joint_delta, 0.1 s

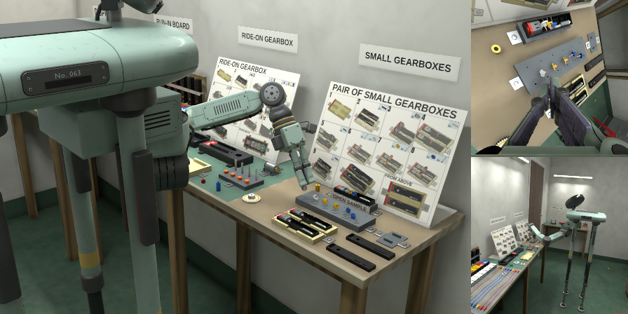R joints -69 80 75 114 69 84 -24, 657 -28 76, -2 -55 -83, -37 -77 52, 1. Torso joints 609. Base. Camera -261 -836 628, 59 71 -37, 77 -64 -1

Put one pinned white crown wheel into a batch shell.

R525523494565540529559499 T503 B500500500
